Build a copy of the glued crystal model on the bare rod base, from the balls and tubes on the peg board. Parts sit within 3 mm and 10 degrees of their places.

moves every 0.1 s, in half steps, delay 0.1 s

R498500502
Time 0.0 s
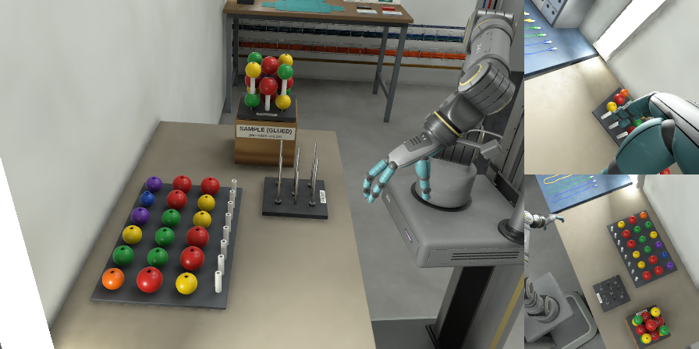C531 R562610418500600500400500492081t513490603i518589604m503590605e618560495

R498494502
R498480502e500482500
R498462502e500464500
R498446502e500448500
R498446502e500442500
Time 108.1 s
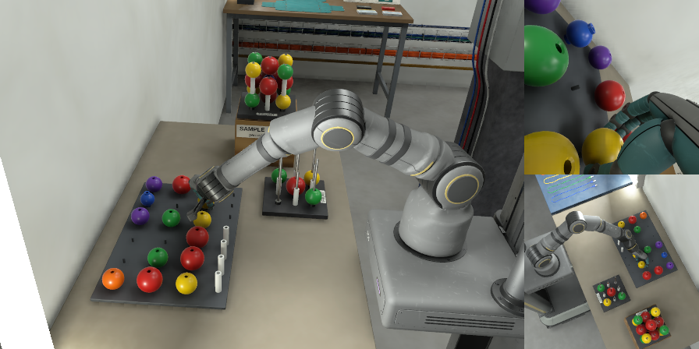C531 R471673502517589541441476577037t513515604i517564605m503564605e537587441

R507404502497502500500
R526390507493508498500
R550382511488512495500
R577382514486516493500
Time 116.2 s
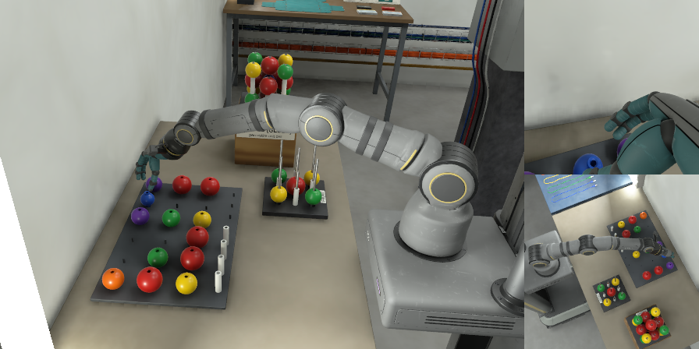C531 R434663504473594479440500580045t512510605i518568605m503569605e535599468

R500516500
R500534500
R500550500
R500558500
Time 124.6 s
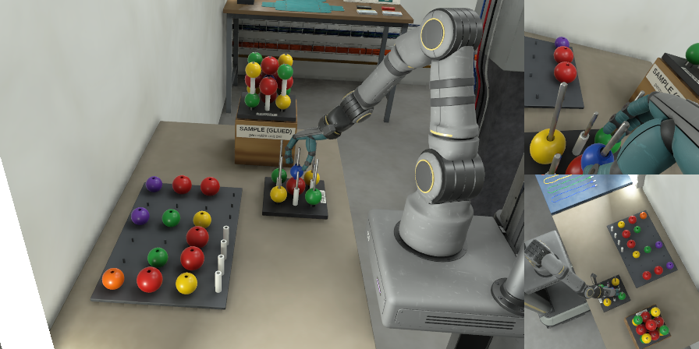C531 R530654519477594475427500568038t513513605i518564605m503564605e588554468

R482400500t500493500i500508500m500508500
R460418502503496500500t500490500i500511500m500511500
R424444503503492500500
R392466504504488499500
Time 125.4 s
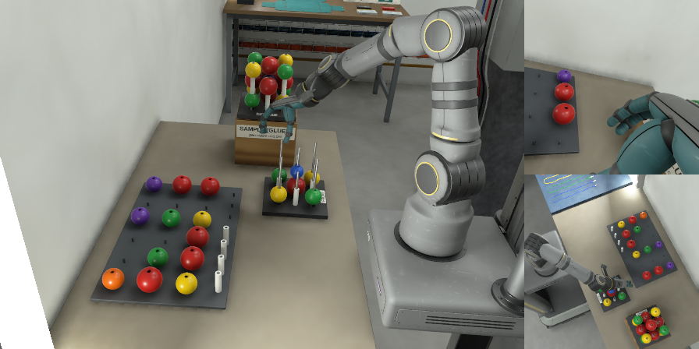C531 R511635520480595476422499562061t513503605i518576605m503576605e585553464

R345544501514478491500
R347552499515480490500
R348560498514480491500
R351566498514484491500
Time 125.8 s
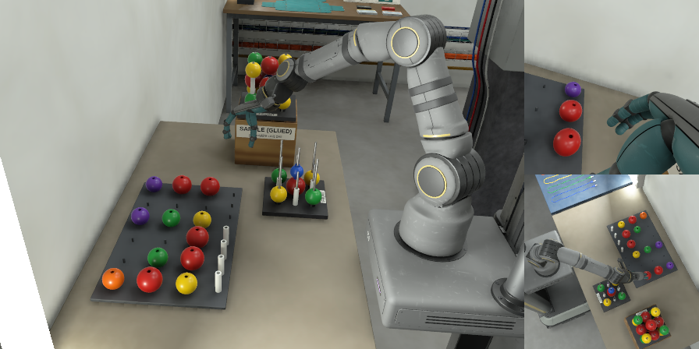C531 R489640521486597479416499553061t513503605i518576605m503576605e572561474

R355572500511488494500
R362578500
R378578500
R399576500
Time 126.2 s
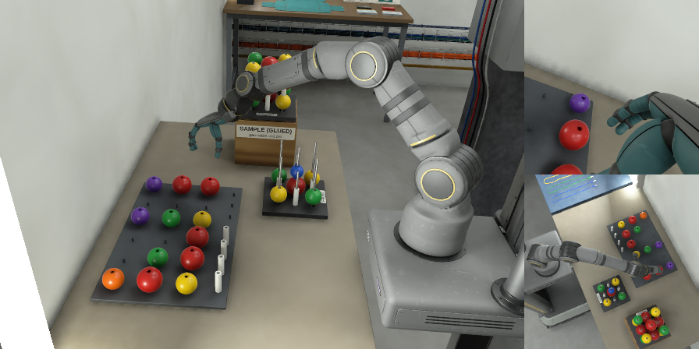C531 R467650521492598484412500547061t513503605i518576605m503576605e555574478

R428564500
R456550500
R477532501
R490516500
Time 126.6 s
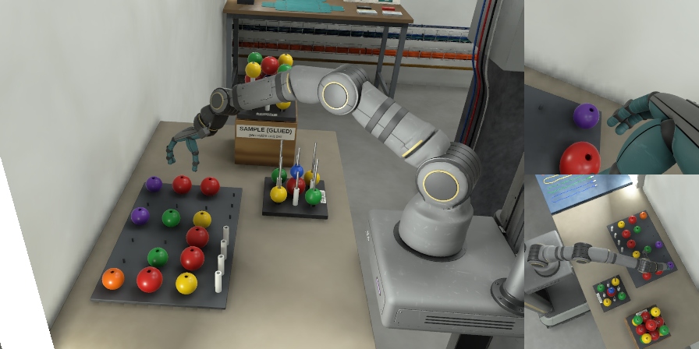C531 R454660521492598484412500547061t513503605i518576605m503576605e545588479

hold
hold
hold
hold
hold
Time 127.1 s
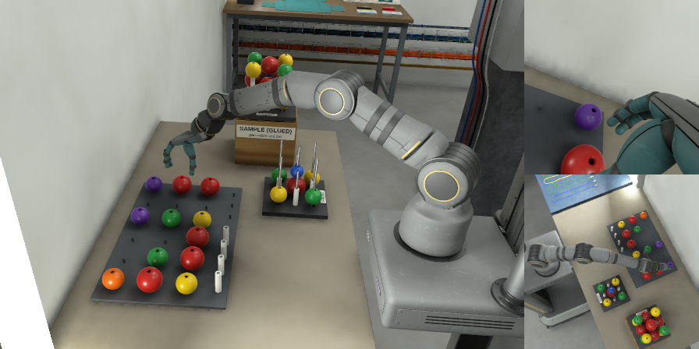C531 R453662521492598485412500547061t513503605i518576605m503576605e544590479

hold
R503500500
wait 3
R500498500
hold
hold
R500506500
R500516500
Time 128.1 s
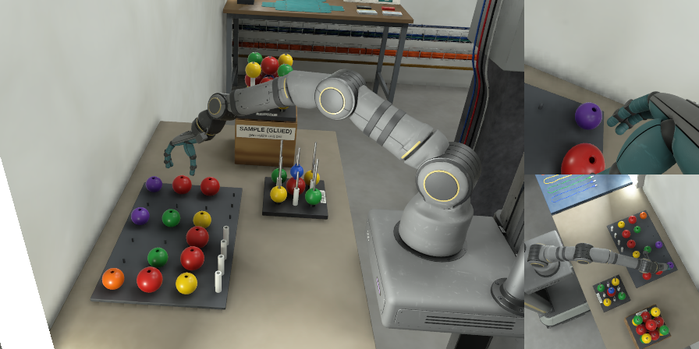C531 R453662521492598485412500547061t513503605i518576605m503576605e544590479

R500534500
R501550502
R501558502
R501556502t500502500i500496500m500497500
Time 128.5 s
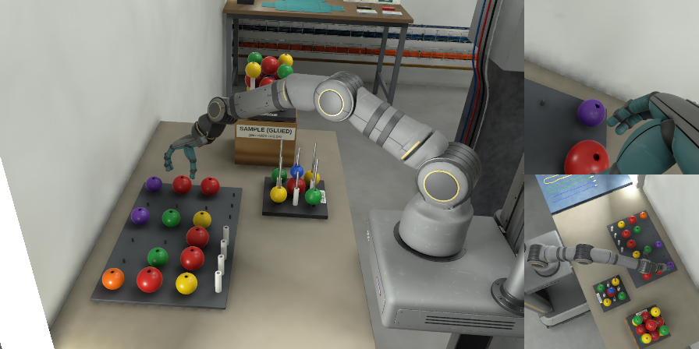C531 R453666521492598485412500547061t513503605i518576605m503576605e544592480

R500544500t500505500i500495500m500495500
R500532500t500502500i500499500m500499500
Rt500505500i500496500m500498500
Rt500501500i500499500m500498500
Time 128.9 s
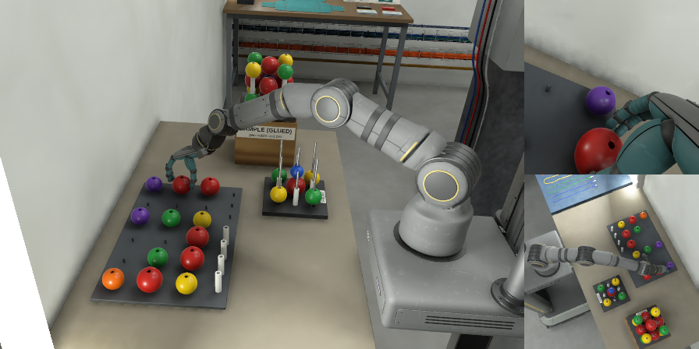C531 R453674521492598485412500547054t513506605i518572605m503573605e543596481

Rt500504500i500496500
Rt500510500i500493500m500496500
Rt500515499i500489500m500495500
Rt501516498i499489499m500495499
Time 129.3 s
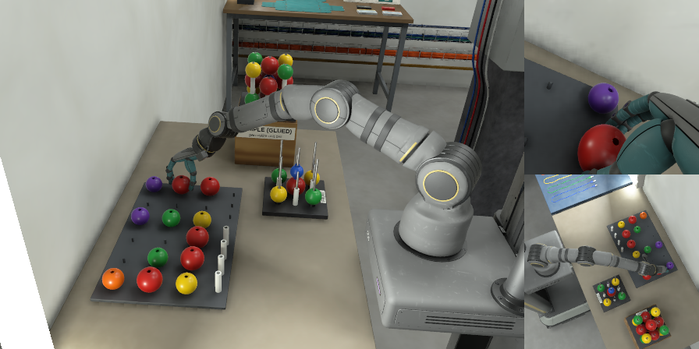C531 R453675521492598485412500547048t513509605i518569605m503571605e543597481

hold
Rt501517497i499488498m501494499
hold
hold
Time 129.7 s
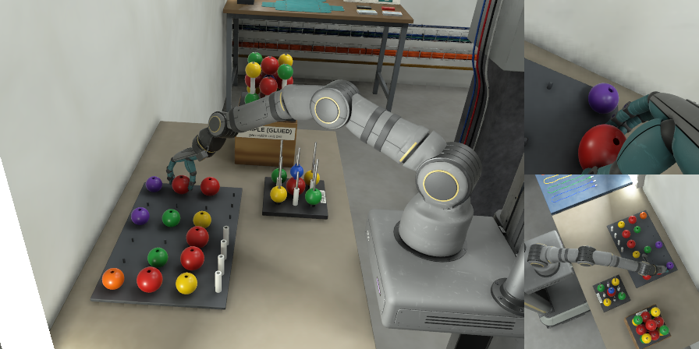C531 R453675521492598485412500547045t513511605i518568605m503569605e543597481

hold
R500492500
R500482500
R500464500
R500448500
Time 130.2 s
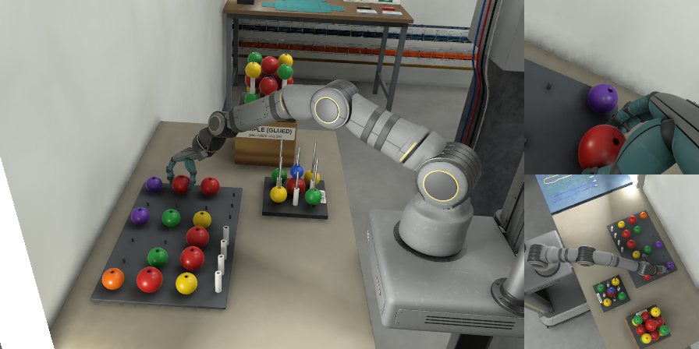C531 R453674521492598485412500547045t513510604i518567605m504568605e543596481

R500428500
R506412501500500497500
R524402501502502496500
R547400503504504492500
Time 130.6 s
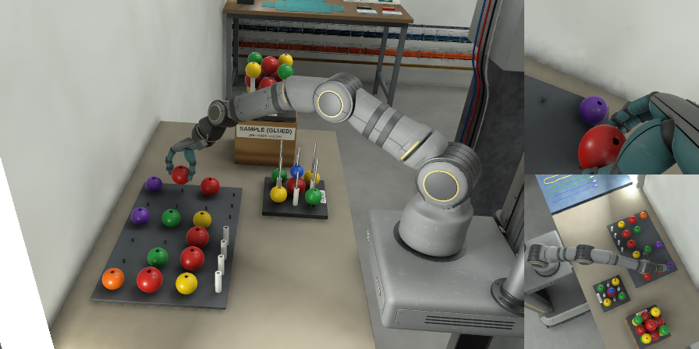C531 R453665521492598485412500547045t513510604i518567605m504568605e544592480

R575400503505506491500
R598402505505508488500
R614406507504508489500
R626412508504510489500
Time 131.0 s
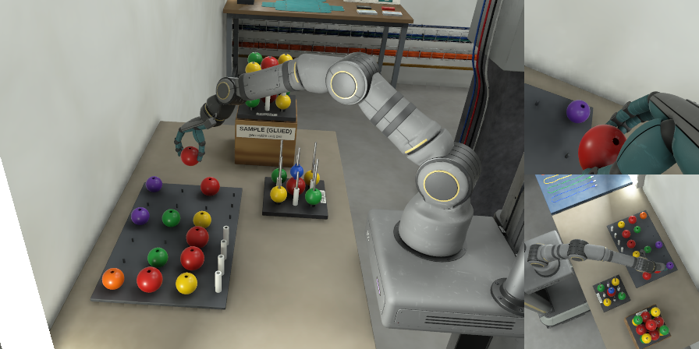C531 R462651522495599487413502549045t513511604i518567605m504568605e550578476

R634420511502510493500
R639428512502512496500
R644436514499512498500
R648444516497512503500
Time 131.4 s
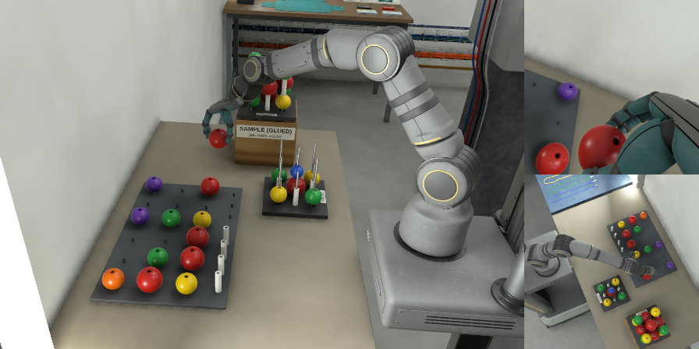C531 R481638523498599489416504554045t513511604i518567605m504568605e563564470

R649454517495512507500
R651464520495510509500
R653480522495510509500
R650494524495508509500
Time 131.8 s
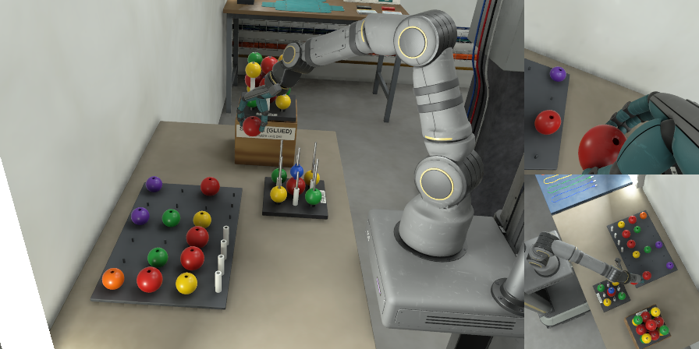C531 R502631525494599488419502559045t513511604i518567605m504568605e577555464

R637510525
R616522524
R585528518
R555526514500500500500
